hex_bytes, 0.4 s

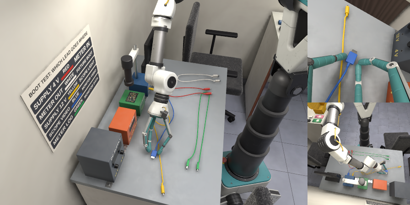R -15 820 530, -21 77 -61, -94 0 33, 20, tips 0 -38 199, 6 2 198, -5 2 198. Base. Camera 1635, 0 71 70, 100 0 0

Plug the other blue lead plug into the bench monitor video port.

7F3805809800800800E768008008008008008008108067FC800800800
